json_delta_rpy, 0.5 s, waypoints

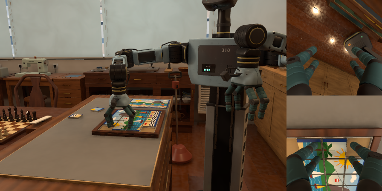R 494 -296 48, 0 0 -100, 39 -92 0, 70, tips 19 -43 131, 19 43 131, -19 43 131, -19 -42 131. L 508 198 180, 0 0 -100, -59 -81 0, 75, tips 19 46 130, 19 -46 131, -19 -46 131, -19 46 131. Base. Camera 1269 332 397, -82 -53 -22, -54 84 -2

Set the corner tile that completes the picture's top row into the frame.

{"right": {"position": {"x": -90.0, "y": -148.0, "z": 16.3}, "rotation": {"roll": 0.0, "pitch": 0.2, "yaw": -8.1}, "grip": 0.68, "thumb": {"thumb_x": 0.0, "thumb_y": -2.9, "thumb_z": -0.2}, "index": {"index_x": 0.0, "index_y": 3.6, "index_z": -0.2}, "middle": {"middle_x": 0.0, "middle_y": 3.6, "middle_z": -0.2}, "ring": {"ring_x": 0.0, "ring_y": -4.0, "ring_z": -0.2}}, "left": {"position": {"x": -0.4, "y": -0.4, "z": 0.3}, "thumb": {"thumb_x": 0.0, "thumb_y": 0.2, "thumb_z": 0.0}, "index": {"index_x": 0.0, "index_y": -0.4, "index_z": 0.0}, "middle": {"middle_x": 0.0, "middle_y": 0.0, "middle_z": -0.1}, "ring": {"ring_x": 0.0, "ring_y": 0.2, "ring_z": 0.1}}}
